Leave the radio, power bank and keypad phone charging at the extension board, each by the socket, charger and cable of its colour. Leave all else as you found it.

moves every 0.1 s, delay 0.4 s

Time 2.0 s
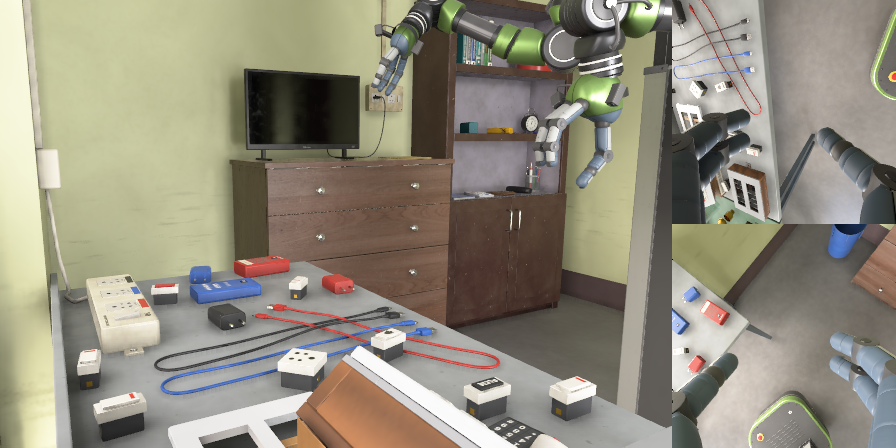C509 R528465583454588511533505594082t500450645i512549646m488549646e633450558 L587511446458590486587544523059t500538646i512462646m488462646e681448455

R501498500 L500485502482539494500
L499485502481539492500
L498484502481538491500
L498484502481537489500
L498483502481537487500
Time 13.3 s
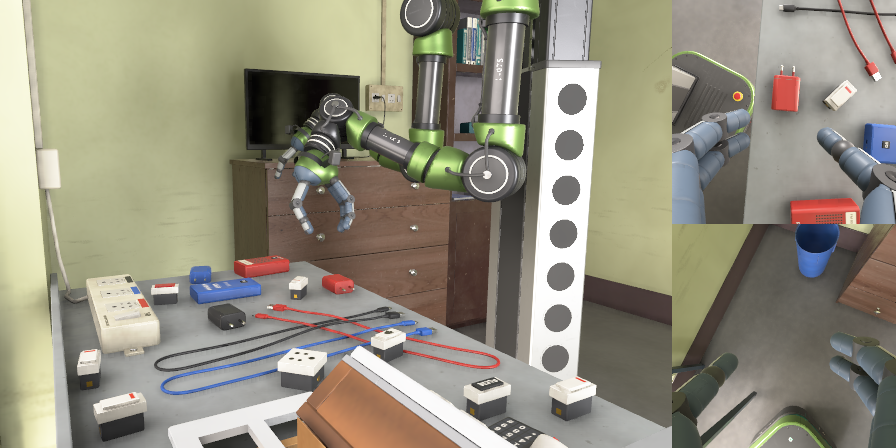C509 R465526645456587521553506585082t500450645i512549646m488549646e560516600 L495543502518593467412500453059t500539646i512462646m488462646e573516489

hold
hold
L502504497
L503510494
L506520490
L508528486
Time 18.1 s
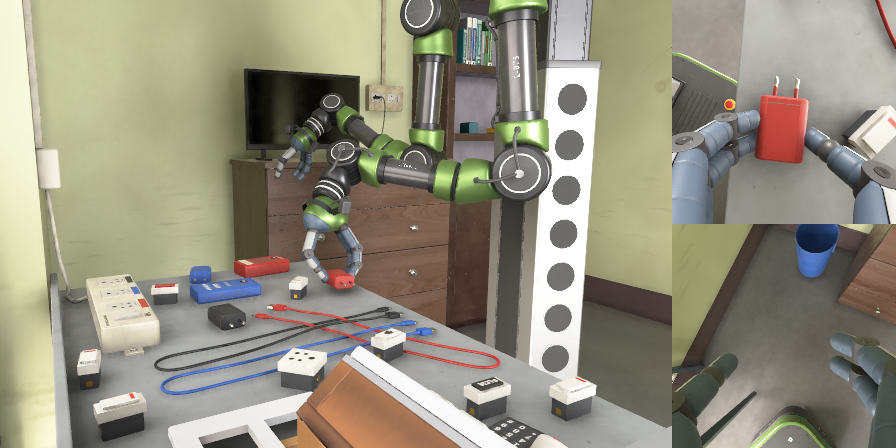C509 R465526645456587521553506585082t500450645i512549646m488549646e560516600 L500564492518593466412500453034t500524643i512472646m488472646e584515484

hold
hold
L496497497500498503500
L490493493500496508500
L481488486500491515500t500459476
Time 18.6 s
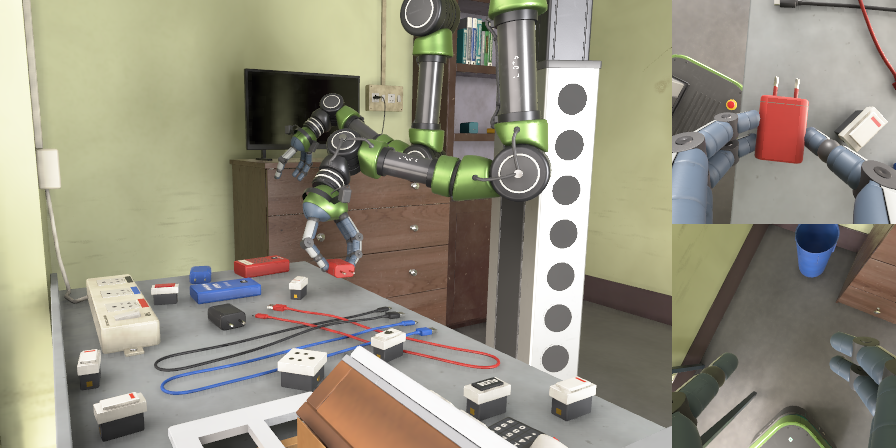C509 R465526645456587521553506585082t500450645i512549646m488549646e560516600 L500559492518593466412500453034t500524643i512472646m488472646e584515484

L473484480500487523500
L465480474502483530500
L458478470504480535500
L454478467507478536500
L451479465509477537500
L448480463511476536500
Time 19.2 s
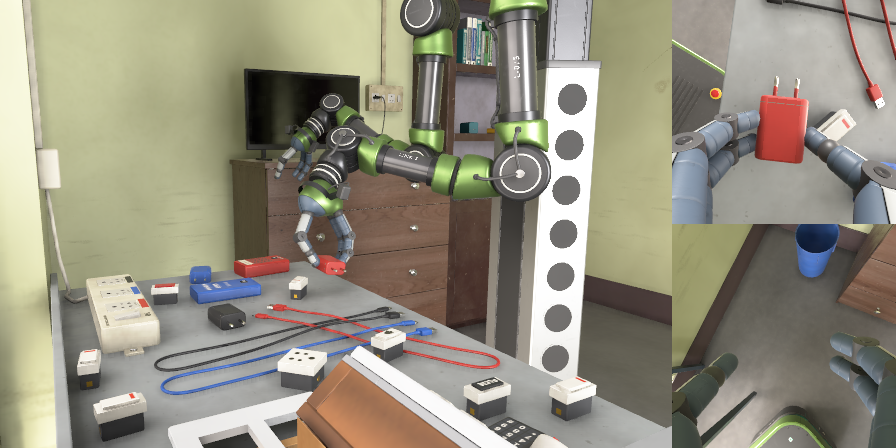C509 R465526645456587521553506585082t500450645i512549646m488549646e560516600 L494556488507594468417487445034t500524643i512472646m488472646e584515484

L445481461512474534500
L441482460512472532500
L438484459512471531500
L438487458511472532500
L438489458510473533500
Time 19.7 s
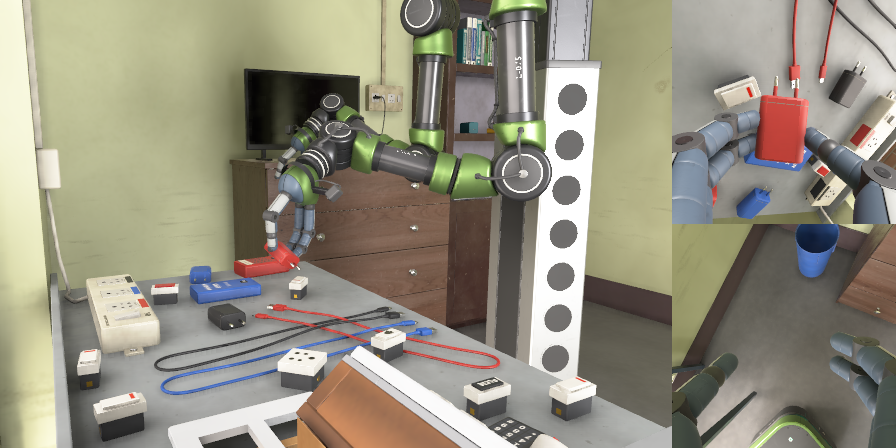C509 R465526645456587521553506585082t500450645i512549646m488549646e560516600 L473547474468591473454460421034t500524643i512472646m488472646e583516487

L440492459510475535500t500460477i500540481m500540481
L442495461511477537500
L448501465511481536500
L454506469511485533500
L465512475509490527500
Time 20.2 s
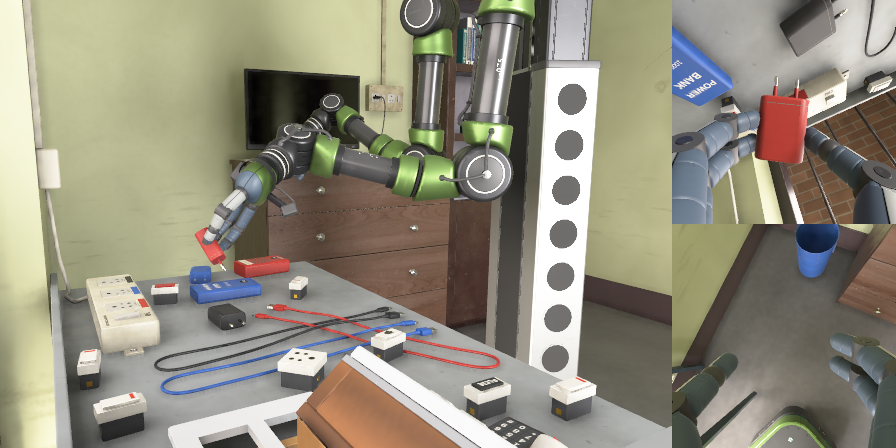C509 R465526645456587521553506585082t500450645i512549646m488549646e560516600 L446541457440574468508466406034t500524643i512472646m488472646e564516489

L475515483507494520500
L486515490505497512500
L494512496
L499507499
hold
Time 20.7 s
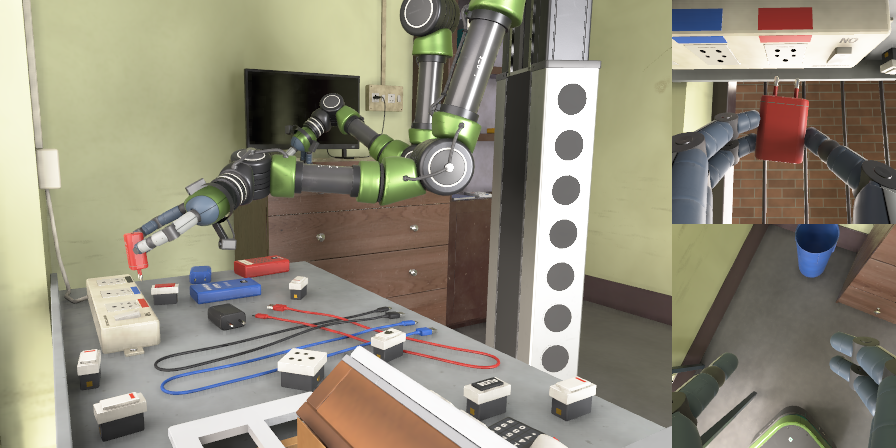C509 R465526645456587521553506585082t500450645i512549646m488549646e560516600 L426540443422547459542491410034t500524643i512472646m488472646e547513487

L501501500
hold
hold
L502502500500499500500
L503505500501499500500
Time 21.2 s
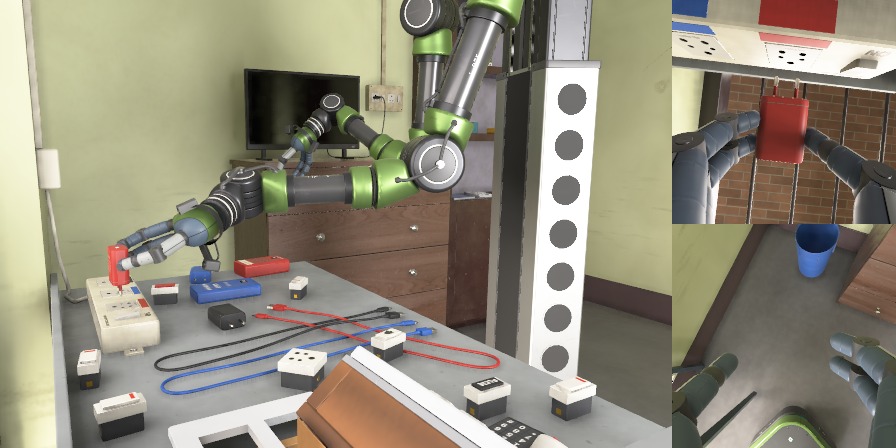C509 R465526645456587521553506585082t500450645i512549646m488549646e560516600 L420545439417537458546503411034t500524643i512472646m488472646e544511486

L503508500
L503509499501499501500
L502508499
L502507500t500460478
L501506500
L501504500
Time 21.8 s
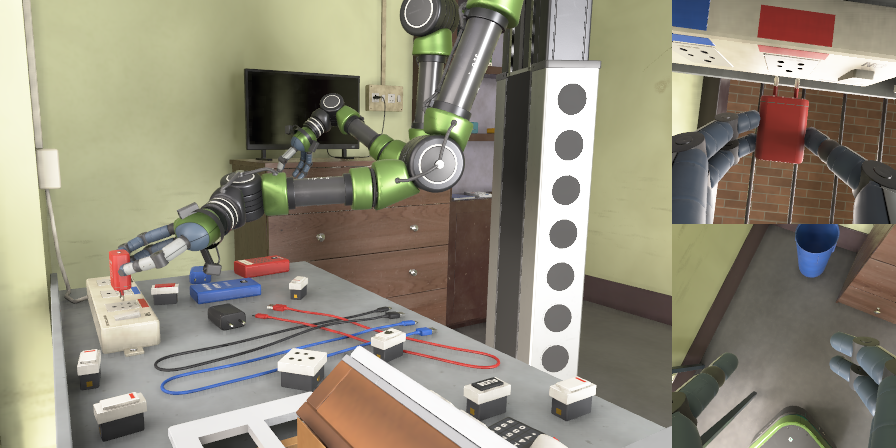C509 R465526645456587521553506585082t500450645i512549646m488549646e560516600 L421548439418538458547503412034t500524643i512472646m488472646e543511486

hold
hold
L501500500
hold
hold
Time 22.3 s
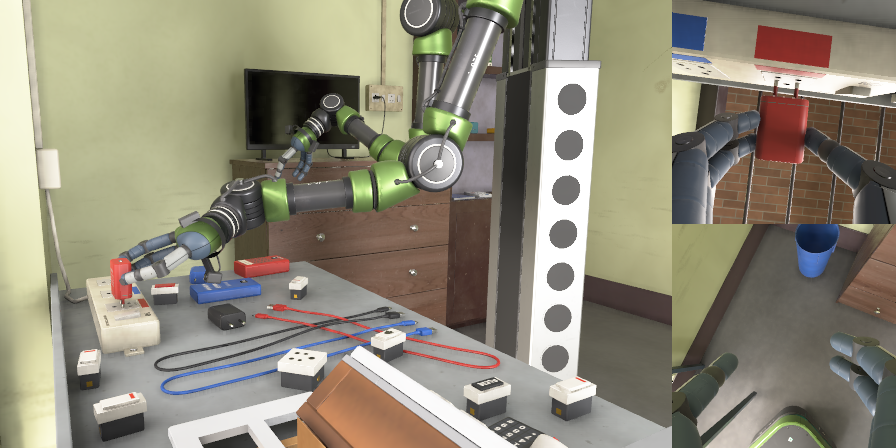C509 R465526645456587521553506585082t500450645i512549646m488549646e560516600 L421551439418537457547504412034t500524644i512472646m488472646e543511486

L501502500
L501504500
L501508500
L501512500
L501516499
L501518499
L500515499
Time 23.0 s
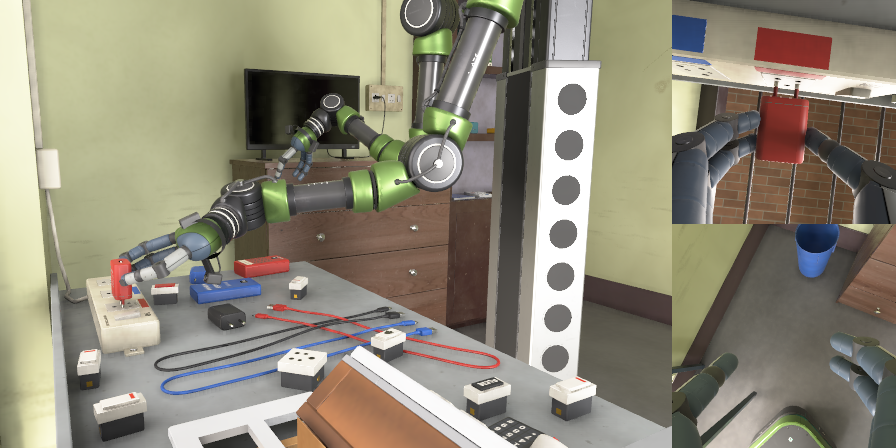C509 R465526645456587521553506585082t500450645i512549646m488549646e560516600 L421551439417537457547504412034t500524644i512472646m488472646e543511486

L502517500t500457473i500537484m500538484
L501517500
L501517499
hold
hold
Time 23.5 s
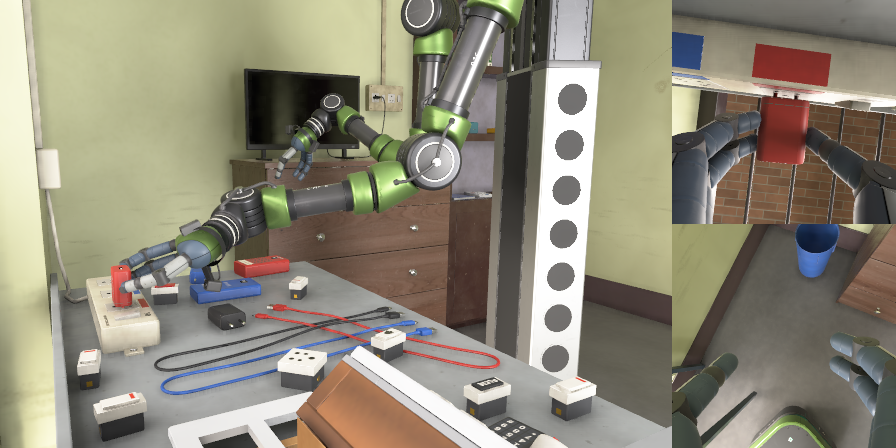C509 R465526646456587521553506585082t500450645i512549646m488549646e560516600 L421554439417536457547504412034t500525644i512473646m488473646e542511486

hold
L502512499502499498500
L502509499
L502506499
L502502499
L502499500
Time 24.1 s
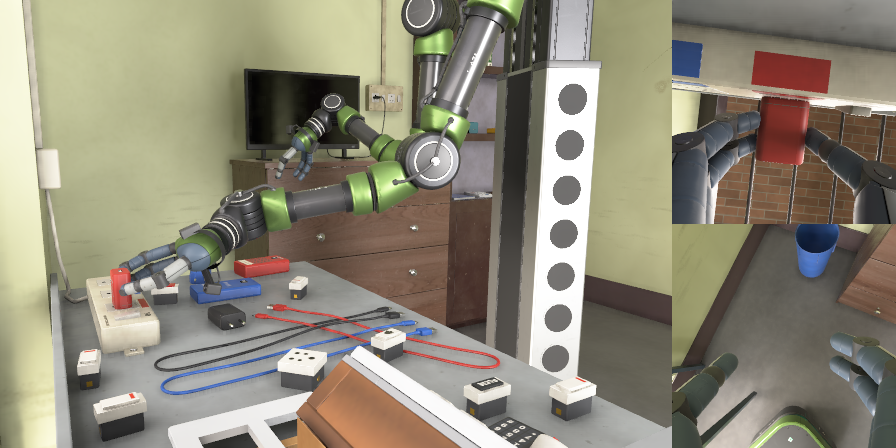C509 R466526646456587521553506585082t500450645i512549646m488549646e560516600 L421555439417535457547503412034t500524644i512473646m488472646e541510486

L502497500
L502496500
hold
hold
hold
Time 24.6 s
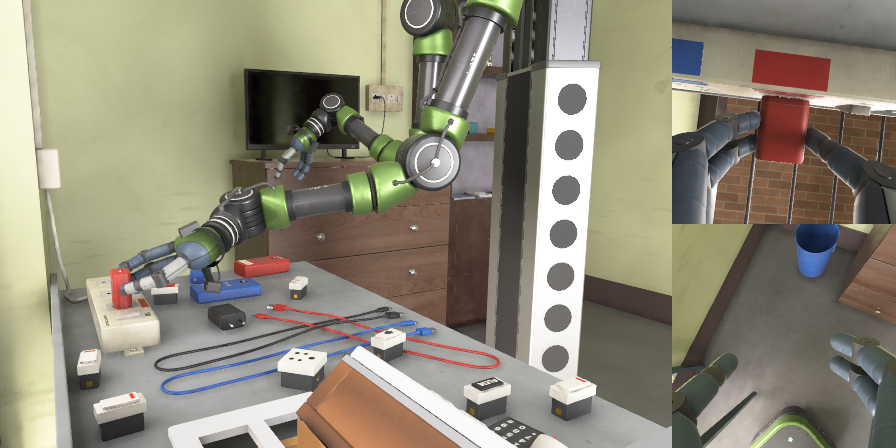C509 R465527645456587521553506585082t500450645i512549646m488549646e560516600 L421554439418537457547503412034t500524644i512473646m488472646e541511486

L501497500t500476490i500520494m500521494
L502498500t500500499i500501500m500501500
L504497501t500501500i500499500m500499500
L508495503t500502500i500498500m500498500
L516492508t500503500i500497500m500497500
L524489512t500507501i500495500m500495500
L526488513t500507501
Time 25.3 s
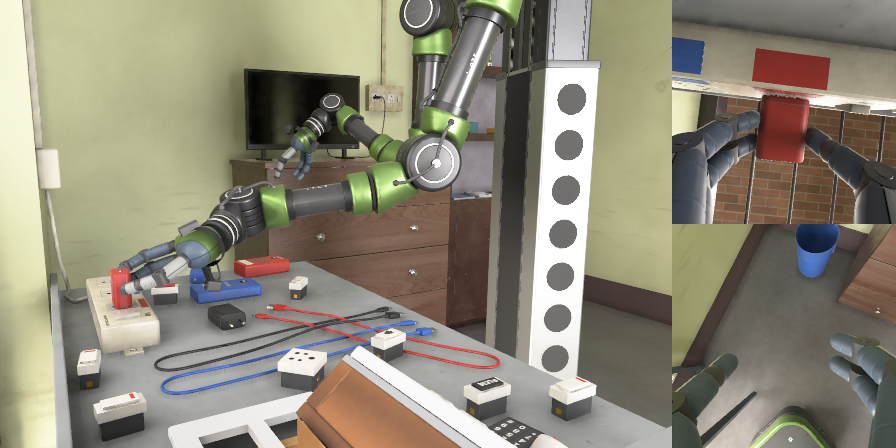C509 R465526645456587521553506585082t500450645i512549646m488549646e560516600 L421554439418538458547503412038t500526644i512471646m488471647e542511486

L523489511i500498500m500498500
L515493507t500503501i500499500
hold
L503499501
hold
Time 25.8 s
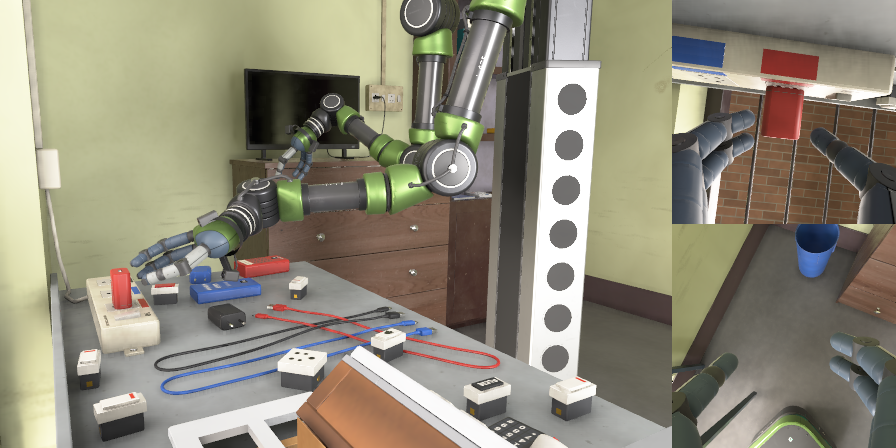C509 R465526645456587521553506585082t500450645i512549646m488549646e560516600 L429550443418538457548504412050t500533645i512466646m488465647e550513487

hold
L501499504498501497500t500504500i500496500m500497500
L501498509496503493500
L500497518493506486500m500497500
L499497526491509479500
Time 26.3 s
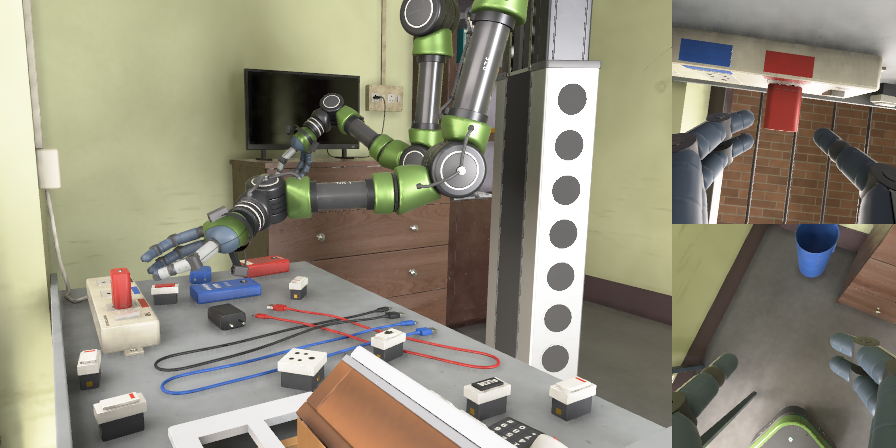C509 R465526645456587521553506585082t500450645i512549646m488549646e560516600 L431549445418538457548504412052t500535646i512466646m488465647e554514488

L499496535490514472500
L499496541489518469500
L499495546490523469500
L499495549490527470500
L499495551490531473500
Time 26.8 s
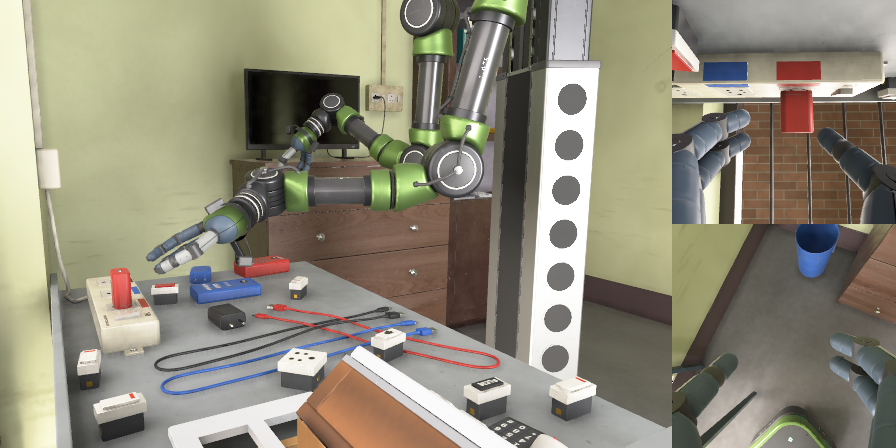C509 R465526645456587521553506585082t500450645i512549646m488549646e560516600 L431549451423549460540488409059t500539646i512462646m488463647e553514489

L499496553489534476500
L499496554487534479500
L499497554484533480500
L499496551481531478500
L498497549480529476500
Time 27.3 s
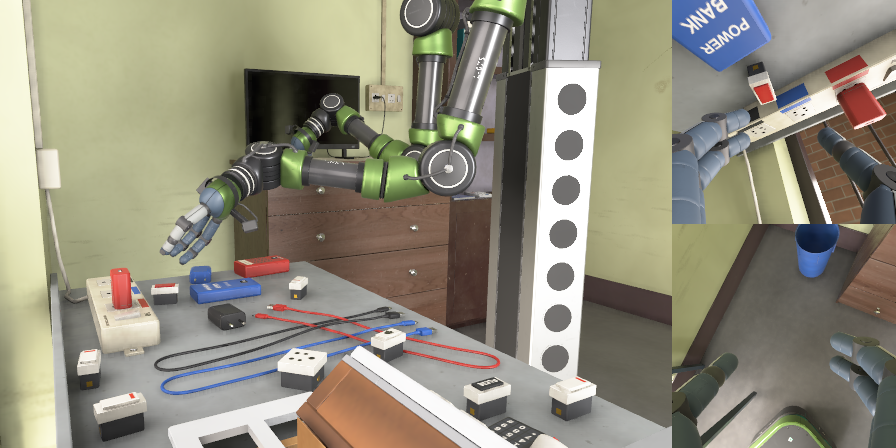C509 R465526645456587521553506585082t500450645i512549646m488549646e560516600 L430548472438575476494465406059t500539646i512462646m488462647e551514491

L498496545479526473500
L498497542480524471500
L498497540482522468500
L498497539484521467500
L498498537488521467500
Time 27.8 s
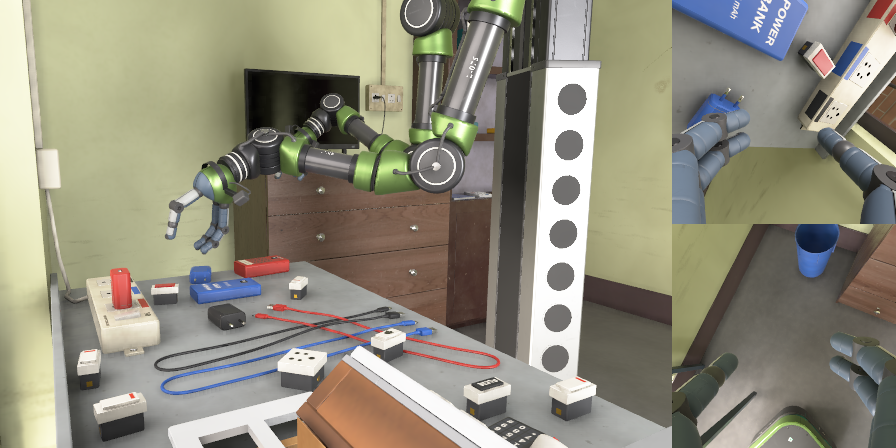C509 R465526645456587521553506585082t500450645i512549646m488549646e560516600 L430547495457588480442456432060t500539646i512462646m488462647e548513495

L499501533491520469500
L499504525495517474500
L500508517497513481500
L501509508499508489500
L502508502500504494500
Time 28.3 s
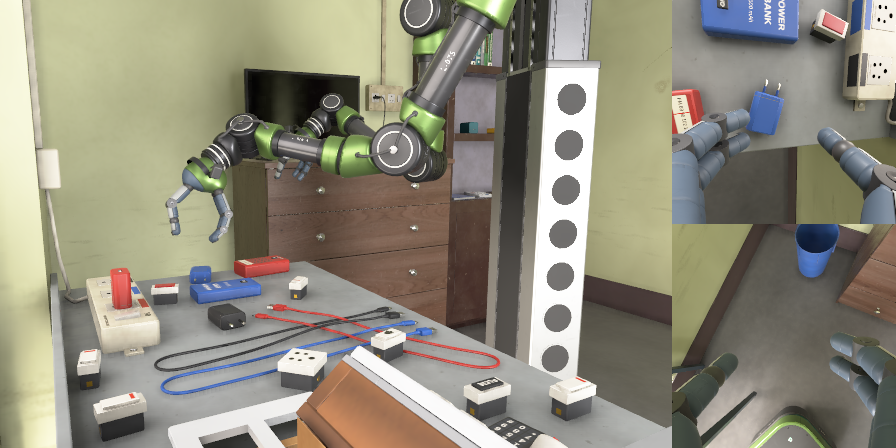C509 R465526646456587521553506585082t500450645i512549646m488549646e560516600 L429547512491594466409479465060t500539646i512462646m488462647e532505504

L502505499
hold
hold
hold
L501504497
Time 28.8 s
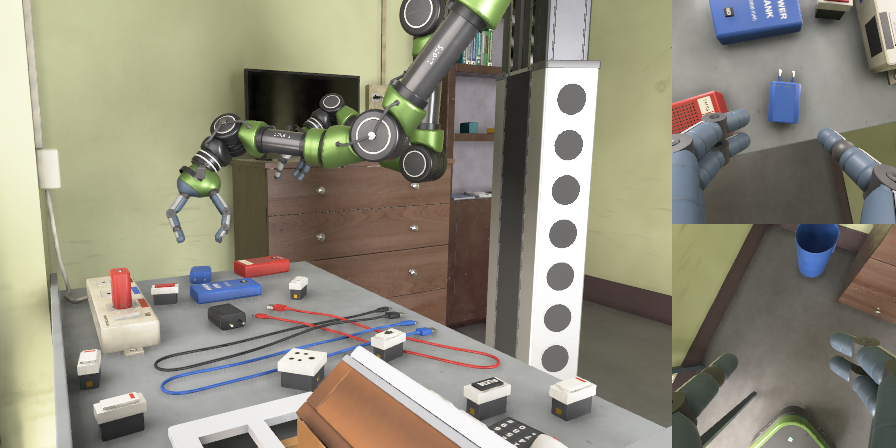C509 R465526646456587521553506585082t500450645i512549646m488549646e560516600 L429550517507592463402499480060t500539646i512462646m488462647e523499509

L501509495
L502518491
L503525488500500501500
L504529487
L504529487
L503524489
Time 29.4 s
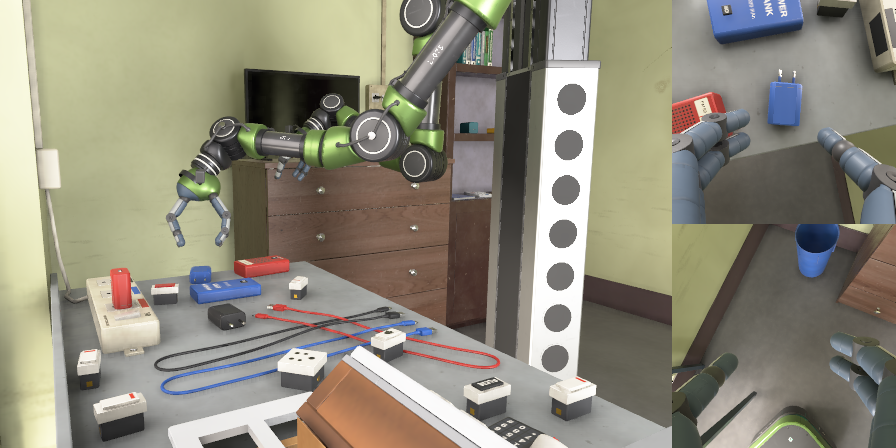C509 R465526646456587521553506585082t500450645i512549646m488549646e560516600 L429552517508592463402500480060t500539646i512462646m488462647e523499509

L502519492
L501512494
L501507496
hold
hold
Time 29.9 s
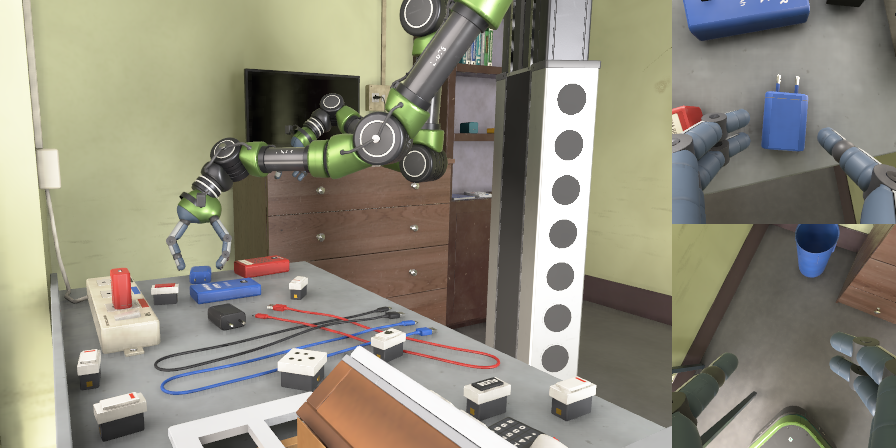C509 R465526646456587521553506585082t500450645i512549646m488549646e560516600 L430564512507593463402500480060t500539646i512462646m488462647e524500507

hold
Lt500496500i500504500m500504500
Lt500488500i500512500m500512500
Lt500488500m500512500
Lt500493500i500507500m500507500
Lt500487497i500509498m500510498
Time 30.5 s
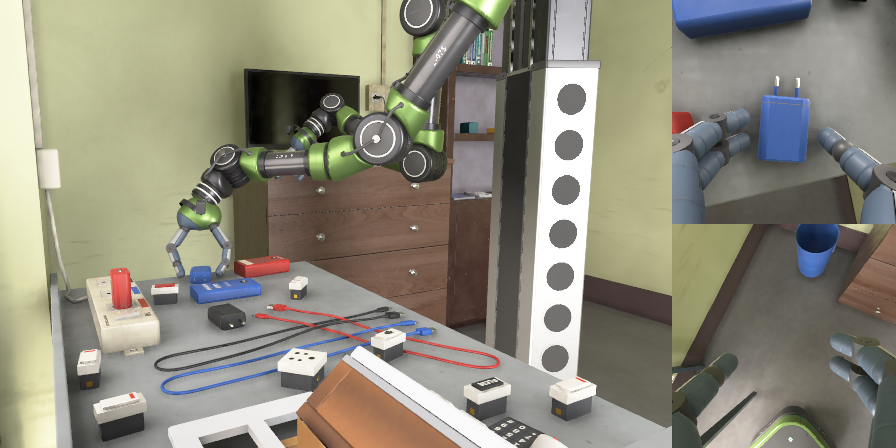C509 R465526646456587521553506585082t500450645i512549646m488549646e560516600 L430567510507593463402500480060t500539646i512462646m488462647e524500506

Lt500471488i500522493m500522493
Lt500457475i500535485m500535485
Lt500457474i500537484m500538483
Li500539483m500540482
L501496500
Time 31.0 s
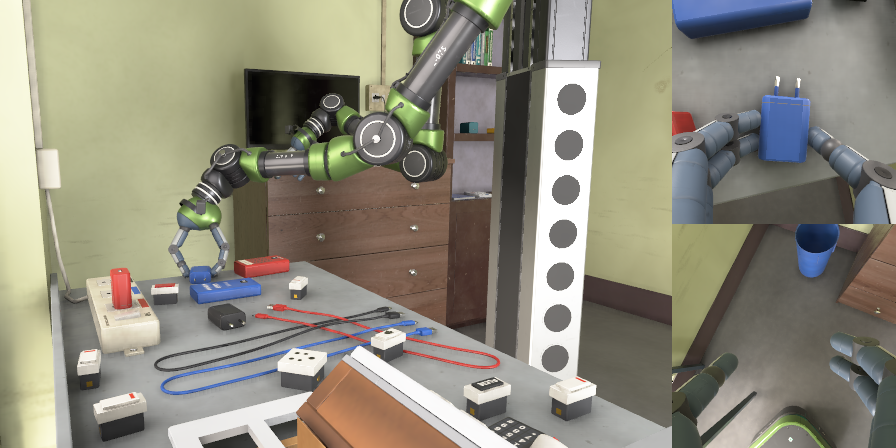C509 R465526646456587521553506585082t500450645i512549646m488549646e560516600 L430567511507593463402500480038t500528646i512472646m488473647e524501506

L501493500
L501487499i500539482
L501482499
L501481499
L501484499
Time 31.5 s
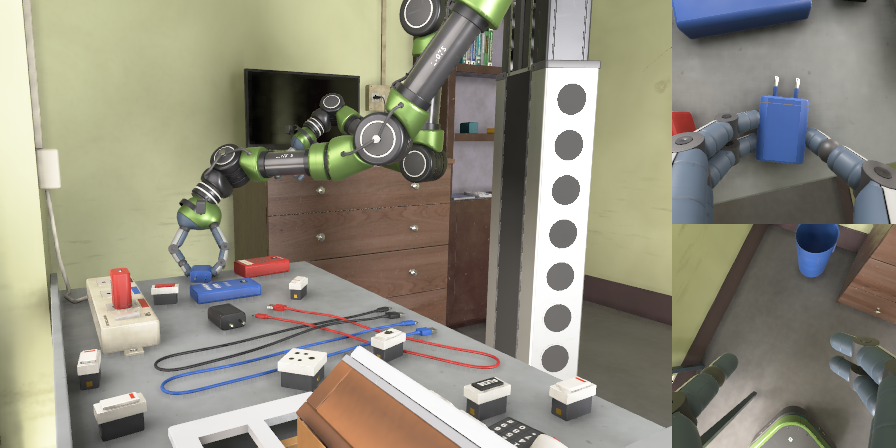C509 R465526646456587521553506585082t500450645i512549646m488549646e560516600 L430566511507593463402500480034t500524644i512472646m488473646e524501506

L502490499
hold
hold
hold
L500497497501498503500
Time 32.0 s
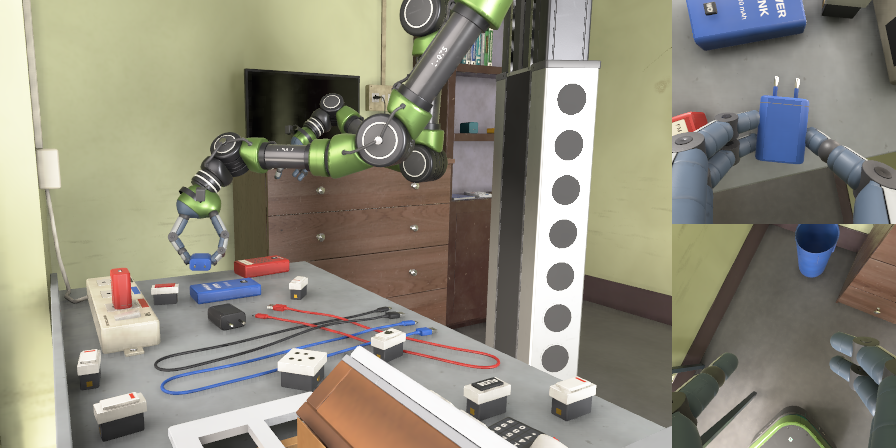C509 R465526646456587521553506585082t500450645i512549646m488549646e560516600 L430560511507593463402499480034t500524644i512472646m488473646e525501506

L499494494501495507500
L497489487502490514500
L495485481502486520500
L494482475505482527500
L493480472507479531500
L493480470510477533500
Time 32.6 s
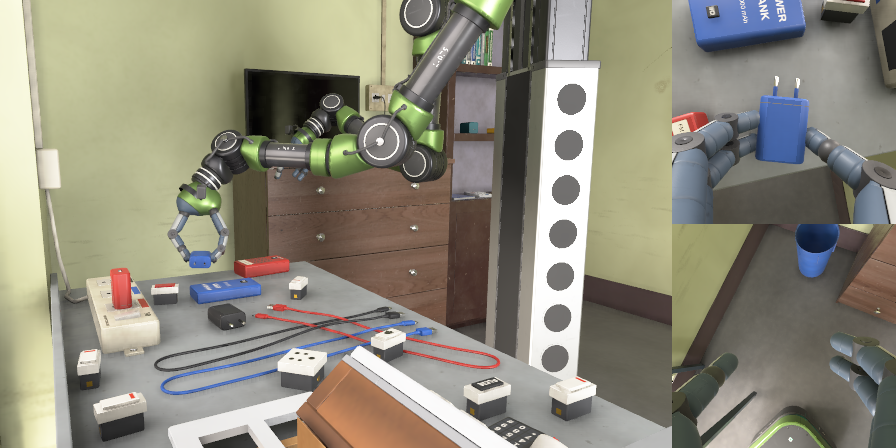C509 R465526646456587521553506585082t500450645i512549646m488549646e560516600 L430559510505593464403497478034t500524644i512472646m488473646e526502505

L492481469513477533500
L492482468515476532500
L491483466517475531500
L490483464517473529500
L489484463517472527500
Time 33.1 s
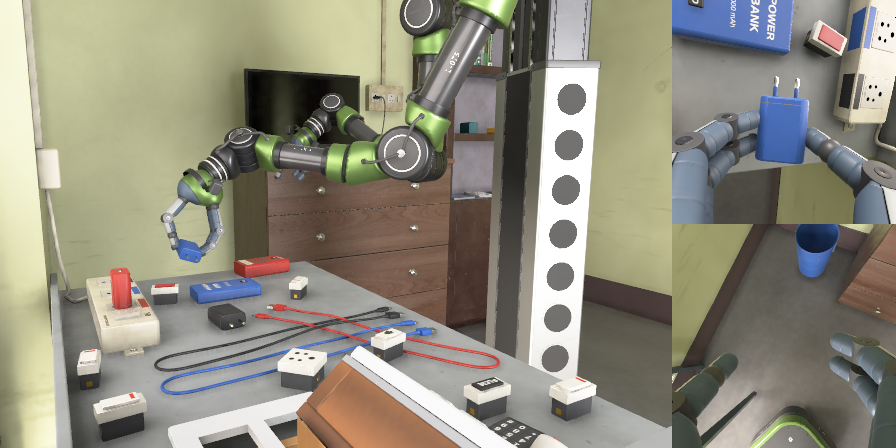C509 R465526646456587521553506585082t500450645i512549646m488549646e560516600 L427552500479593469419465452034t500524644i512472646m488473646e535508500

L488486462516470526500
L488488462515469526500
L487490462513470527500t500459477m500540481
L488491462512471529500
L488494463512473531500
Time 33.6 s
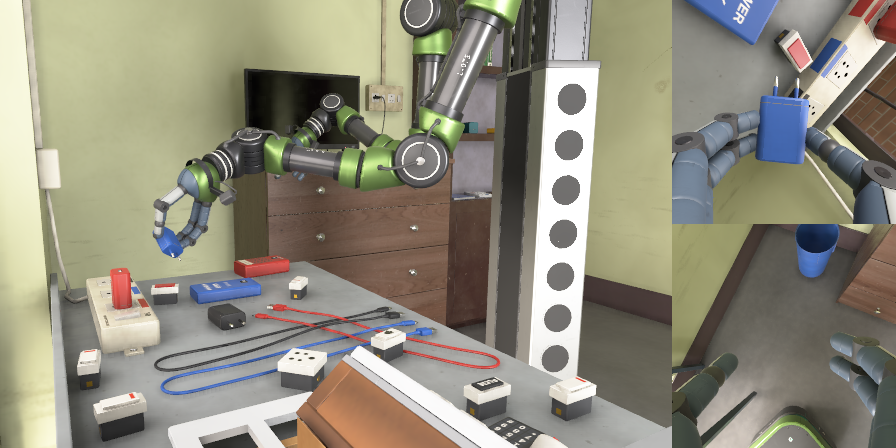C509 R465526645456587521553506585082t500450645i512549646m488549646e560516600 L422544486449583476464454419034t500524644i512472646m488473646e541510496

L489497465513476533500
L490501468513481532500
L492506471513485530500
L494511478511489523500
L496514484508493517500
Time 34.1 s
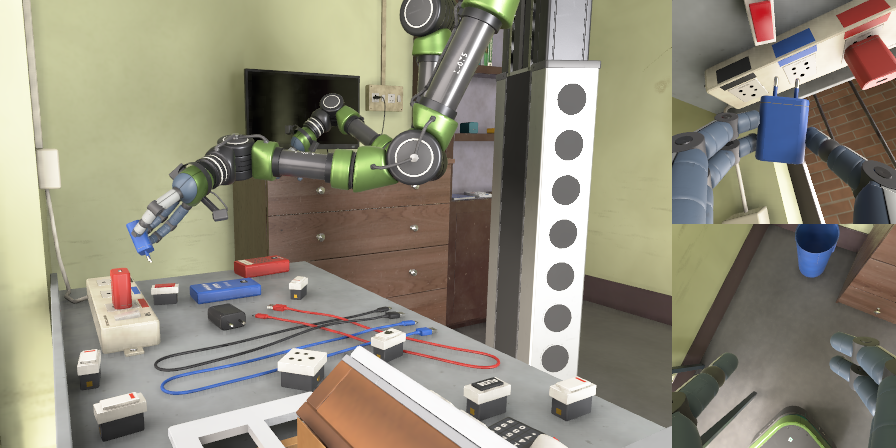C509 R465526645456587521553506585082t500450645i512549646m488549646e560516600 L416540469431564465519469407034t500524644i512472646m488473646e537509494

L498514492505496510500
L500512496
hold
hold
L501500500
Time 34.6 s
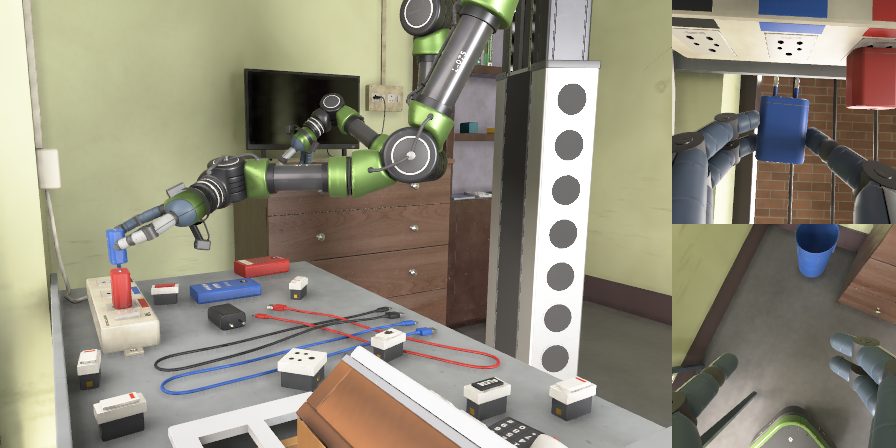C509 R465526645456587521553506585082t500450645i512549646m488549646e560516600 L412543458419540457546498411034t500524644i512472646m488473646e534508492

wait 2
L501502500
L501505500499500499500
L501508501
L501509501
L501509500
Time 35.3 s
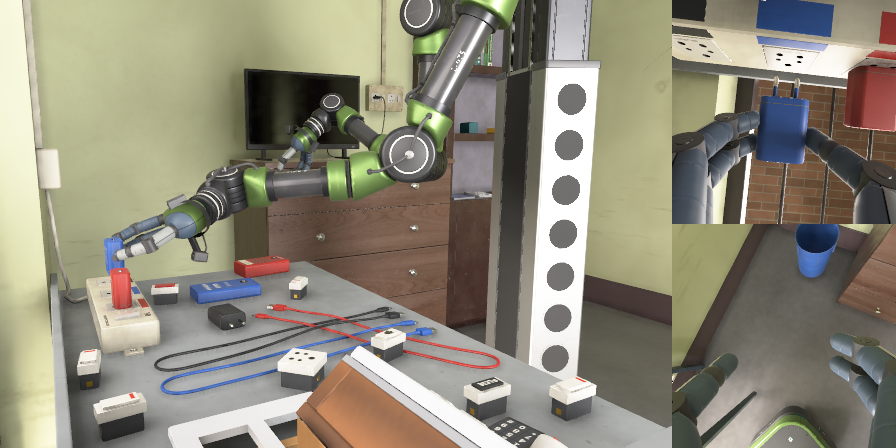C509 R465526645456587521553506585082t500450645i512549646m488549646e560516600 L411546457418538457547502412034t500524644i512472646m488473646e533507491

L501507500
L501506500
L501504500
hold
hold
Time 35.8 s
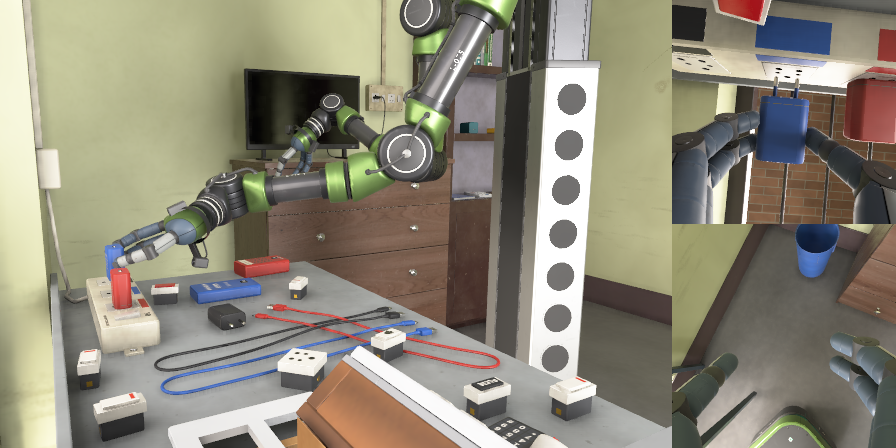C509 R465526645456587521553506585082t500450645i512549646m488549646e560516600 L411549457419538456548500412034t500524644i512472646m488473646e532507492

hold
L501502500
L501505500
L501508500t500460478i500540481m500540480
L501512500
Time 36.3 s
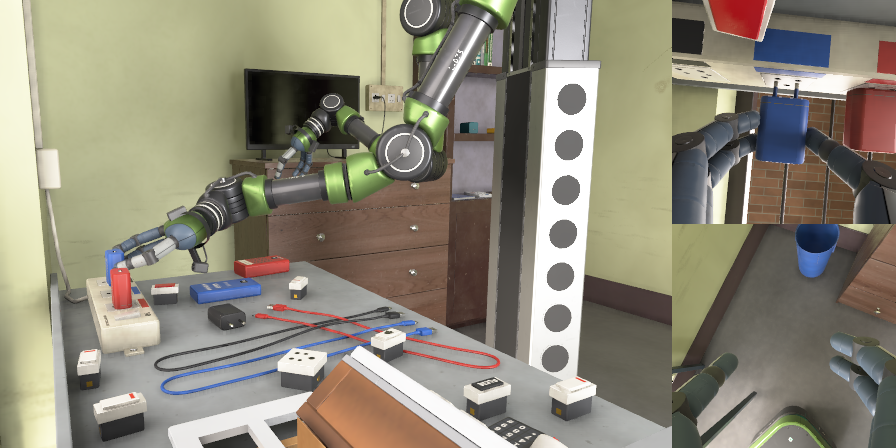C509 R465526645456587521553506585082t500450645i512549646m488549646e560516600 L411551457418538456547500412034t500524644i512472646m488473646e532506492

L501516499
L501518499
L501516499
L502518499t500457474i500537485m500537484
L502518499
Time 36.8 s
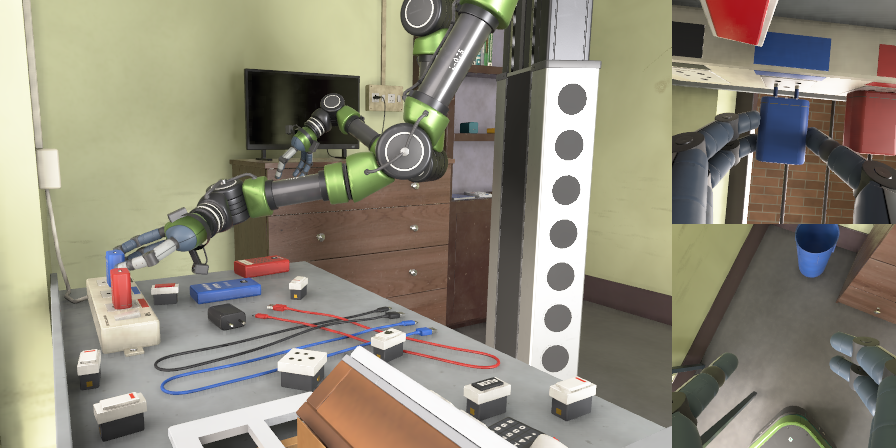C509 R465526646456587521553506585082t500450645i512549646m488549646e560516600 L411552457418537456547500412034t500525644i512473646m488473646e531506492

hold
hold
hold
L502512500
L502510500
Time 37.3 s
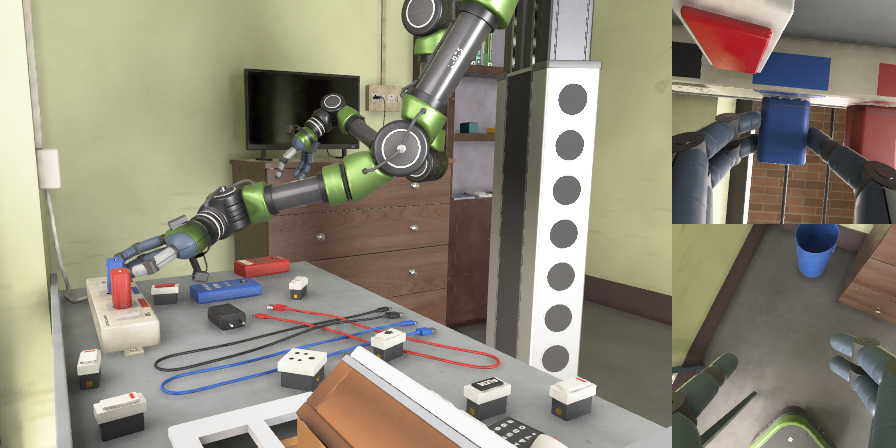C509 R466526646456587521553506585082t500450645i512549646m488549646e560516600 L411555457418536456547500412034t500525644i512473645m488474646e529505492

L502506499
L502503499
L502499500
L502497500
L502497500
L502497500
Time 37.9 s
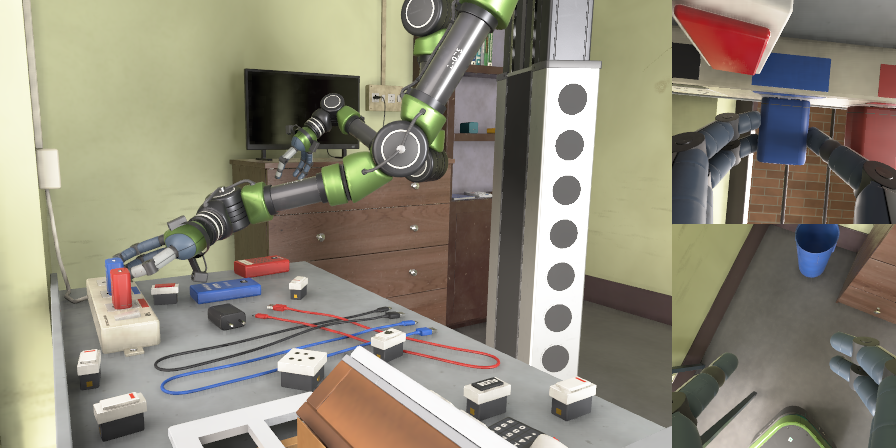C509 R465526646456587521553506585082t500450645i512549646m488549646e560516600 L411555457418537456547500412034t500525644i512473645m488473646e529505492

hold
hold
Lt500466483i500529489m500530489
L501498500t500487496i500511498m500511498
L503497501t500501500i500499500m500499500
L507495503t500502500i500498500m500498500
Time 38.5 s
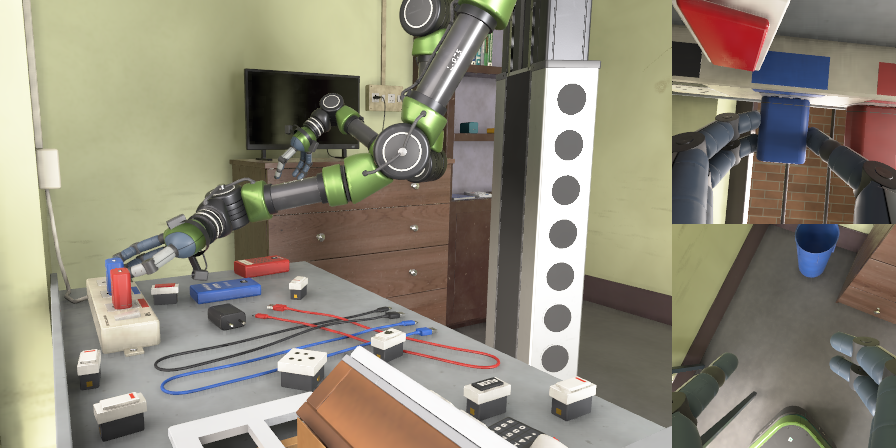C509 R465526645456587521553506585082t500450645i512549646m488549646e560516600 L411555457418538457547500412034t500525644i512473646m488473646e530506492

L516491508t500502500i500497500m500497500
L525489512t500503500i500497500m500497500
L527489514t500506501i500496500m500495500
L524489511t500506501i500496500m500496500
L515493507
hold
Lt500501500
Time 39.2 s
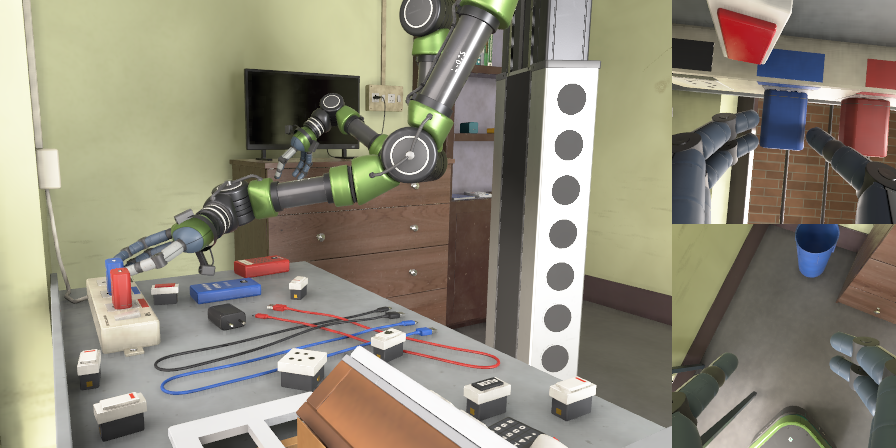C509 R465526645456587521553506585082t500450645i512549646m488549646e560516600 L414553459419538456547500412041t500529644i512470646m488470647e536508492

hold
Lt500501500
hold
L502499499499501499500t500504500i500496500m500496500
L504499498498501495500
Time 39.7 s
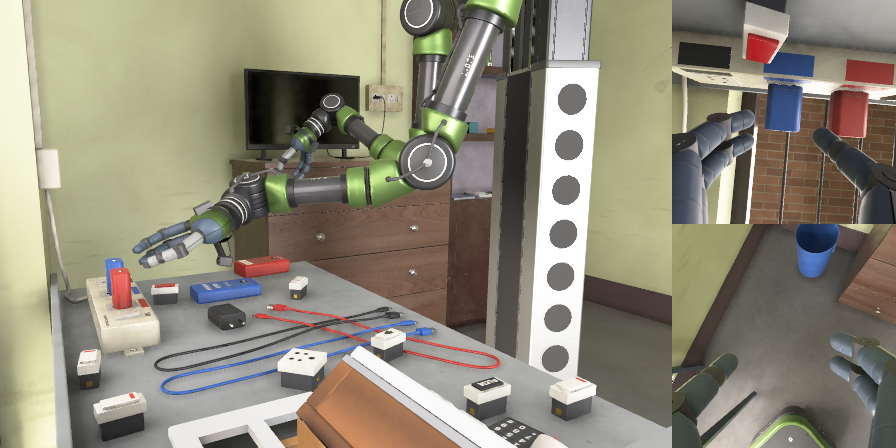C509 R465526645456587521553506585082t500450645i512549646m488549646e560516600 L421549463419538456547500412051t500535645i512466646m488466647e542511493

L507498497495503489500
L511497496492505482500
L515496495489508475500
L518495493487510469500
L519495492486512465500
L520495492486515463500
L521495492487517463500
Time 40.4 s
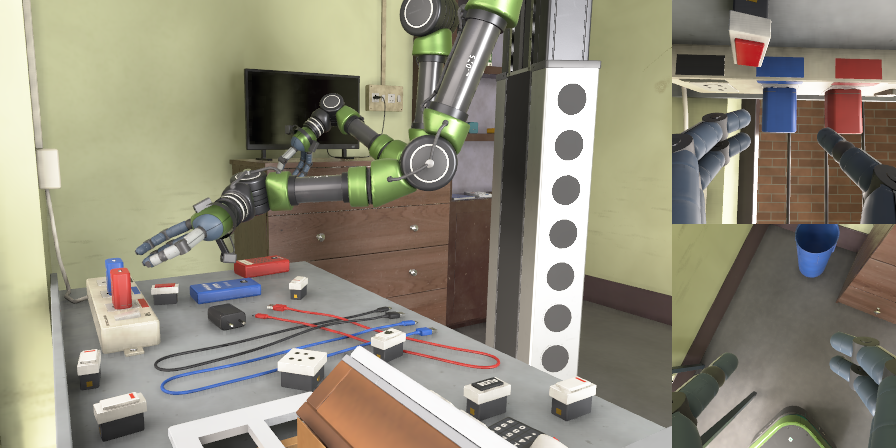C509 R465526645456587521553506585082t500450645i512549646m488549646e560516600 L422549462421543457545494411059t500539645i512463646m488463647e543511492

L521495491489518463500
L521495491491519463500
L520495491492520463500
L520496491494521464500
L520496492496522464500
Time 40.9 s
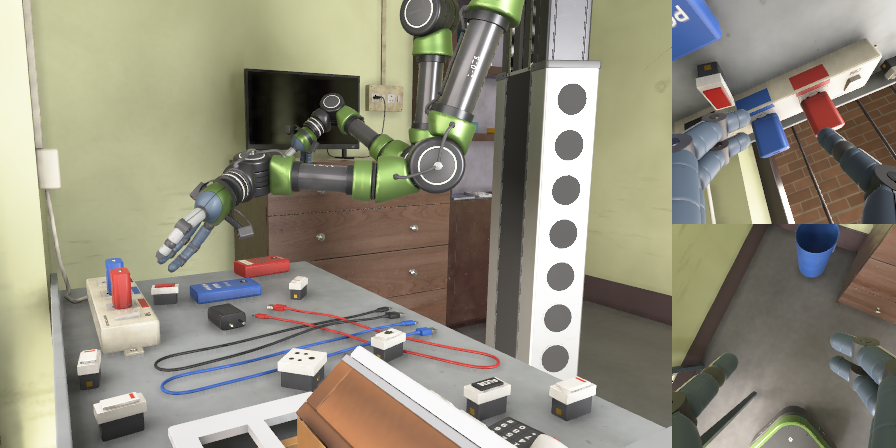C509 R465526645456587521553506585082t500450645i512549646m488549646e560516600 L430548460440569458518461410059t500539645i512462646m488462647e546512491

L520496492498523464500
L520496491500524464500
L519497491501523465500
L518499491503522467500
L516502492504519472500
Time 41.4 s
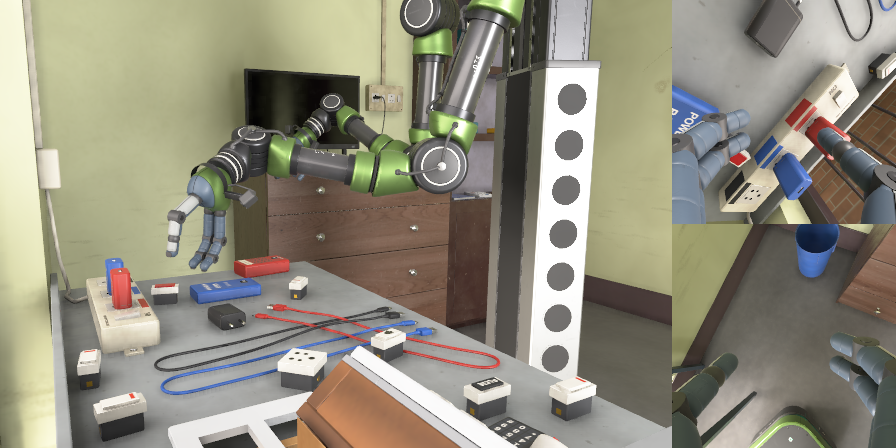C509 R465526645456587521553506585082t500450645i512549646m488549646e560516600 L440547456476589463463456418059t500539645i512462646m488462647e546512489

L515507491504515478500
L512508493503510485500
L508509494502506491500
L505507496
hold
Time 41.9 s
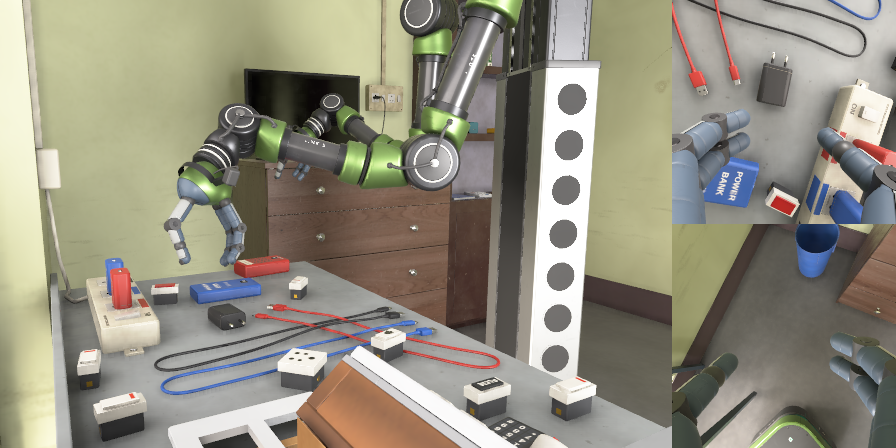C509 R465526645456587521553506585082t500450645i512549646m488549646e560516600 L448547453508594467426483435059t500539645i512462646m488462647e541511487

hold
hold
L501500500
hold
L501500500
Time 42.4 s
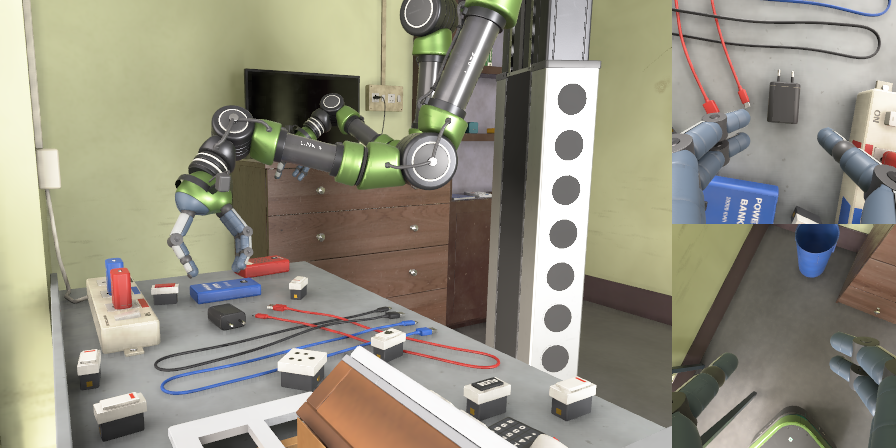C509 R465526645456587521553506585082t500450645i512549646m488549646e560516600 L452550450521593469417500445059t500539645i512462646m488462647e540510486

L502504498
L503509496
L505518493500499500500
L507525491
L508529490
L507529490500499501500
L506525491
